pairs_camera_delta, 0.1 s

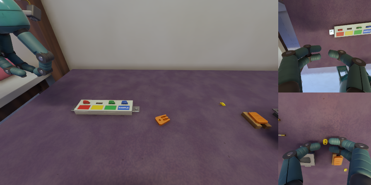R 367 106 228, 0 81 59, -100 3 -4, 19, tips 0 -19 129, 12 17 130, -12 18 130. L -239 -40 243, 0 81 58, 98 10 -15, 16, tips 0 17 130, 12 -16 130, -12 -16 130. Base. Head 0 36. Camera 242, 0 -81 -59

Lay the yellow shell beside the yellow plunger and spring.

R: position x=+0 y=+9 z=+9 rotation rx=+0.0 ry=+7.1 rz=+5.4 grip=-1 thumb thumb_x=+0 thumb_y=+0 thumb_z=+0 index index_x=+0 index_y=+0 index_z=+0 middle middle_x=+0 middle_y=+0 middle_z=+0 | L: position x=+0 y=+0 z=+0 grip=+1 thumb thumb_x=+0 thumb_y=-1 thumb_z=+0 index index_x=+0 index_y=+0 index_z=+0 middle middle_x=+0 middle_y=+1 middle_z=+0 | base forward=+0 left=+0 turn_left=+0.0 | head pan=-0.1 tilt=-0.1
